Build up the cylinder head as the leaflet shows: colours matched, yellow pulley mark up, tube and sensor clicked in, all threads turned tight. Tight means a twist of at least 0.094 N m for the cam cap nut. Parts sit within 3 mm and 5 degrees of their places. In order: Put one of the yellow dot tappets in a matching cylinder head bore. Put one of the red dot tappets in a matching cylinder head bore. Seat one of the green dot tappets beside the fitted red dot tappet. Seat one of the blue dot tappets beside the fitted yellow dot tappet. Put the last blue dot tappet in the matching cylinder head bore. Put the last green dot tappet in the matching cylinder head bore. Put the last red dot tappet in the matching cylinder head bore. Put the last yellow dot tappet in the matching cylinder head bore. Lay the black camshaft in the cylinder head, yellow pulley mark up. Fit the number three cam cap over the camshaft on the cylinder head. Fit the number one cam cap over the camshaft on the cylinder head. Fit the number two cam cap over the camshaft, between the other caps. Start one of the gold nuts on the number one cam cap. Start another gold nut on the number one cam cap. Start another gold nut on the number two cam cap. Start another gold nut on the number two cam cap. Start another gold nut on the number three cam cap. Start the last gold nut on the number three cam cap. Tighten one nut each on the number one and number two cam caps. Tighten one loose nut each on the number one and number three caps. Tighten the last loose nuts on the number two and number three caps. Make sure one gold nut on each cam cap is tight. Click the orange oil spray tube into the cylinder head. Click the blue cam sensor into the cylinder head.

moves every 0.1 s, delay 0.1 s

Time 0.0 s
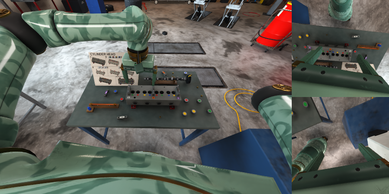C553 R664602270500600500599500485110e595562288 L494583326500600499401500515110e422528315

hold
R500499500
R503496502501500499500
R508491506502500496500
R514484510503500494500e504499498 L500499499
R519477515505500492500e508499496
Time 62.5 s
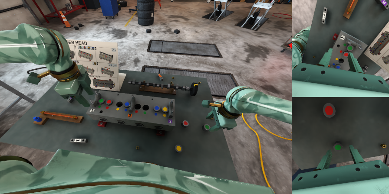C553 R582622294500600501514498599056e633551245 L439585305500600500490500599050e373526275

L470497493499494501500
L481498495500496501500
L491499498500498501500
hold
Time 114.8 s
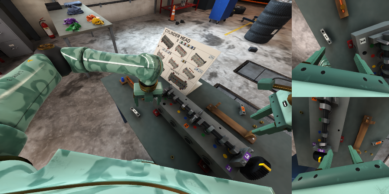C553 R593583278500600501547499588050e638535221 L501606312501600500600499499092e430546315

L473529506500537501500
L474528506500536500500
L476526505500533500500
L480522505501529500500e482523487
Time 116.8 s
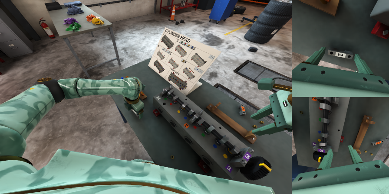C553 R593583278501600501547499588050e638535221 L484632315499600500569500428092e413570304

L500502499500500500460
L500500500500500500460
L500499499500500500460
L499499500500500500490
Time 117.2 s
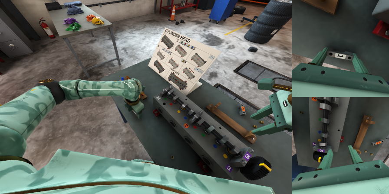C553 R593583278501600501547499588050e638535221 L485633314499600500569500428075e413571304

L500498500500499500490
L502491501500498500490
L505482502500496500500
L514469506500487500500
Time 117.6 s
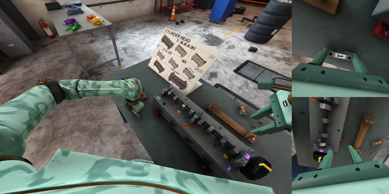C553 R593583278501600501547499588050e638535221 L485632314499600500570500429075e414570304

L523459509500478500500
L529453512500473500500
L530452512500473500500
L529452512500473500500
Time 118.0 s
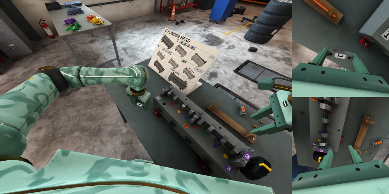C553 R593583278501600501547499588050e638535221 L493617318499600500587500450075e421559311

L530453512501472500500
L533456514501470499500
L536462515500469499500
L537474516500465499500
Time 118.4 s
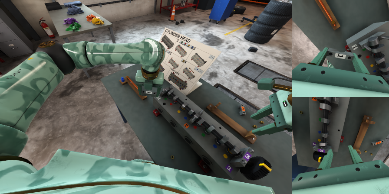C553 R593583278501600501547499588050e638535222 L506597323499600500599501489075e434543315

L538486516501462500500
L537495516501462500500
L534499514501467499500
L522504510501478499500
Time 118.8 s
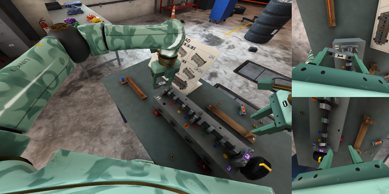C553 R593583278501600501547499588050e638535222 L522590330499600499592501540075e451534315

L511508505501489500500
L503507501500496500500
L501503500
hold
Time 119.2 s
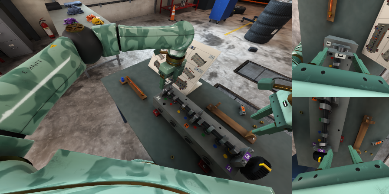C553 R593583278501600501547499588050e638535221 L528592333499600500581501559075e459534313

hold
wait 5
L501503499
L502507499501500500500
L501510499
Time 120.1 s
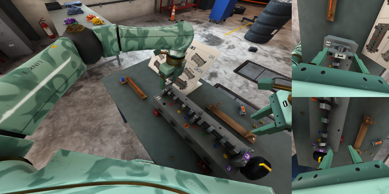C553 R593583278501600501547499588050e638535221 L528593333499600499581501559075e459534313

L500512499
L499512499
L500512500
L500511500
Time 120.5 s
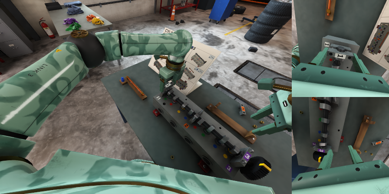C553 R593583278501600501547499588050e638535221 L529598333499600500581500559075e459537313

L500510499
hold
hold
hold
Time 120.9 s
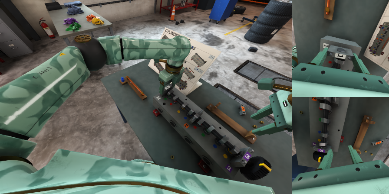C553 R593583278501600501547499588050e638535221 L529602333499600500581501559075e459540313

R504503503500500500540 L499501500500500500517
R510508508500499500540 L499499500
R519515516500498500540 L499493500
R527520523500498500510 L498484499
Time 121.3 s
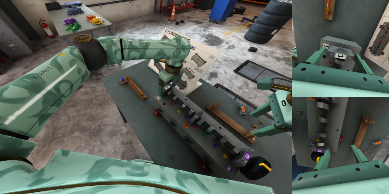C553 R595584279501600501547499588082e638536222 L528602333499600500581501559092e459540313

R532523526500497500500 L488476496500496499500
R533525527501497500500 L475471492500492499500
R533525528501497499500 L461478488500488500500
R533525528501497499500 L453488485499485500500
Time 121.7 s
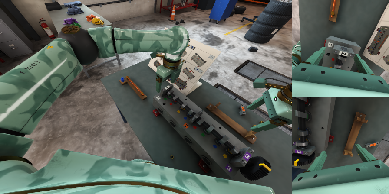C553 R606592288500600500544500590092e638537224 L525595332500600500579500562092e452534315

R534525529501497499500 L449495483499484500500
R534525529501497499500 L448496483499484501500
R534525528501497499500 L448496483499483501500
R534525528501497500500e495503524 L448496483499483500500
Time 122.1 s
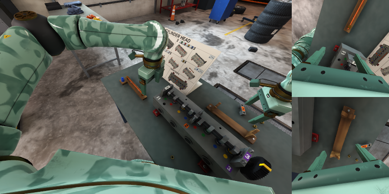C553 R622604302501600500539500592092e637538232 L504589325500600501562499578092e432528314

R534525529501497500500e493504528 L448496483499484500500
R534524529501497499500 L447496483499484501500
R531523526501497499500 L448496483499483501500
R527520523 L448495483499483500500
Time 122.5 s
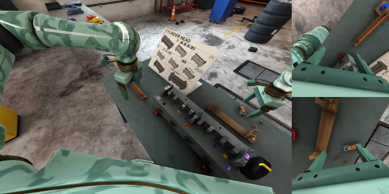C553 R636615313500600500535500594092e634541244 L482588318500600500542499591092e411524309

R519514517502499499500 L448496483499484500500
R511508511502499499500 L448496483500484501500
R505503505501499499500 L448496483500483501500
R502501502 L447496483499483501500
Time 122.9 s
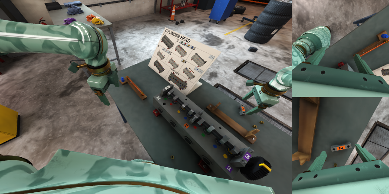C553 R645622320501600501533499594092e631545252 L461586312501600500520499598092e390524296

L448496483499484501500
L449496483499484501500
L452496484500485500500
L458497486500487500500
